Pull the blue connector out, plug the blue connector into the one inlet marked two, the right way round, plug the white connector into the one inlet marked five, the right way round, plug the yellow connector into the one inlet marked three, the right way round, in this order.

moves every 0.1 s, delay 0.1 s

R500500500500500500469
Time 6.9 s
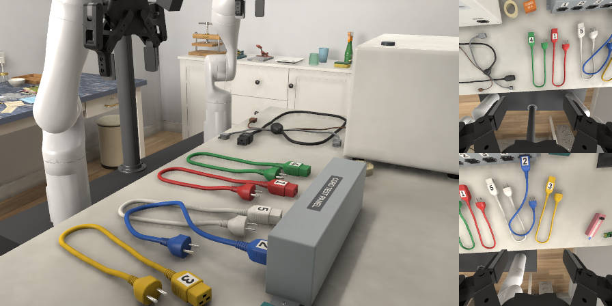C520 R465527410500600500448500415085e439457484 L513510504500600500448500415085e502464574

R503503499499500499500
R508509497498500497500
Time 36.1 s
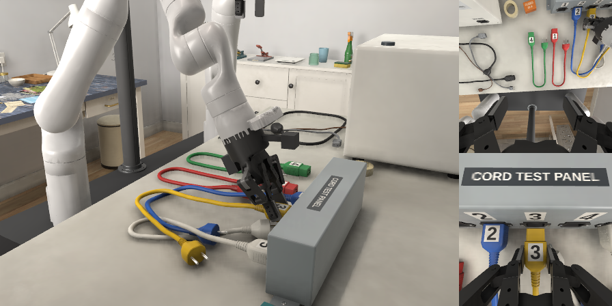C520 R524590423544587477454500411033e461467493 L513510504500600500448500415085e502464574

R505500497
R507500497
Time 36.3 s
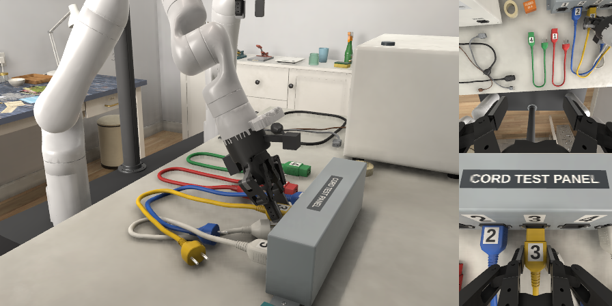C520 R525590423544587477454500411033e462468492 L513510504500600500448500415085e502464574

R508500496
R510499492500498500500
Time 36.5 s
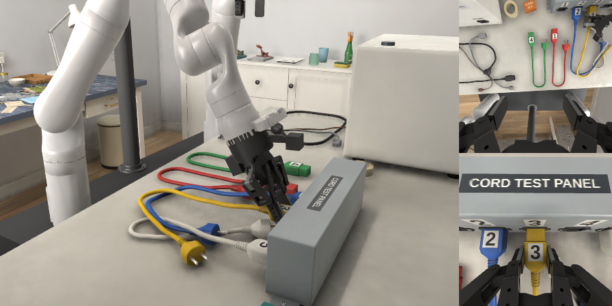C520 R526590422544587477454500411033e463469492 L513510504500600500448500415085e502464574

R511499489499496500500
R510498489499497498500
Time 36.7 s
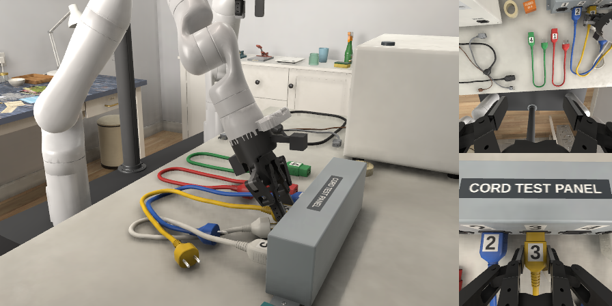C520 R528590421543587477455499411033e464470492 L513510504500600500448500415085e502464574

R509497490498501498500
hold
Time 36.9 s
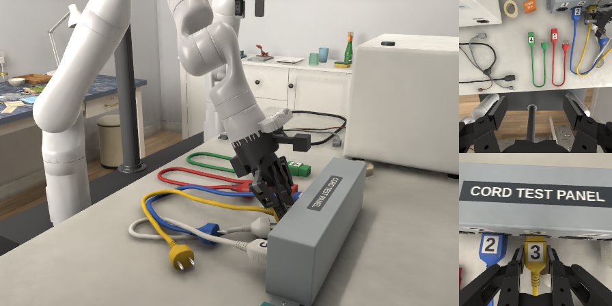C520 R529590421545587479458500409033e465470490 L513510504500600500448500415085e502464574

R508496491498502498500
R509496492498506498500
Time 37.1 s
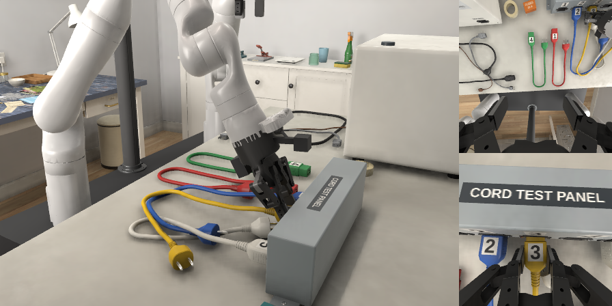C520 R529590420545587479458500409033e465470490 L513510504500600500448500415085e502464574

R511495494498509498500
R511495493498507498500
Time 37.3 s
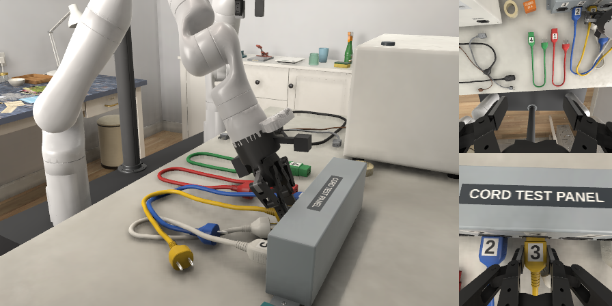C520 R529590421544587478455500411033e465470492 L513510504500600500448500415085e502464574

R511495491498502497500
R512495489498499497500e505503496
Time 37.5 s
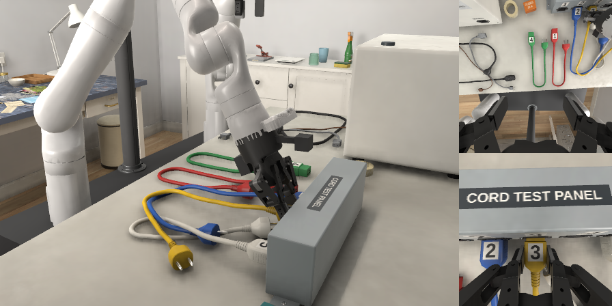C520 R530590421543587476450500413033e466471494 L513510504500600500448500415085e502464574

R513495487498498498500e506503493
R514495487498498498500e505503493
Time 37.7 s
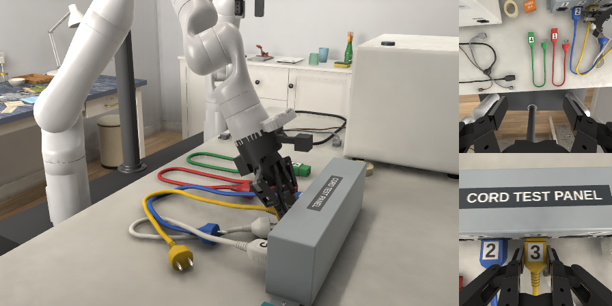C520 R530590421543587476452500412033e466471494 L513510504500600500448500415085e502464574

R513496488498500497500
R510496490
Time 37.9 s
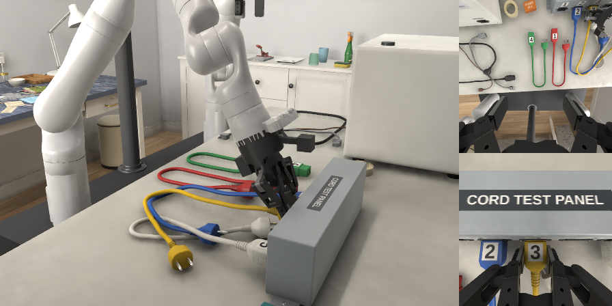C520 R530590420543587478454500411033e467471492 L513510504500600500448500415085e502464574

R507496492498501498500
R503498496499501499500
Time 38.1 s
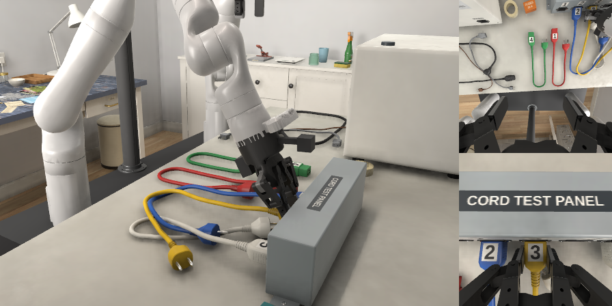C520 R530590420544587477454500411033e467471492 L513510504500600500448500415085e502464574

R499500499499500500500
R498500500
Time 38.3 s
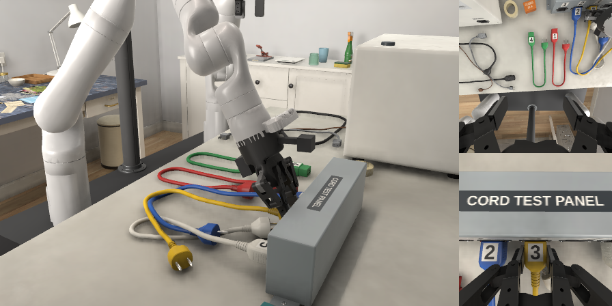C520 R530590420544587477454500411033e467471493 L513510504500600500448500415085e502464574

R497500500
hold
R497500501500500500500
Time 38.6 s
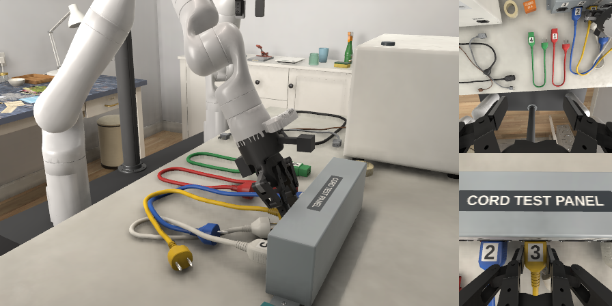C520 R530590420544587477454500411033e466471493 L514510504500600500448500415085e502464574

hold
hold
R500500500
hold
hold
hold
R500500500500500500517
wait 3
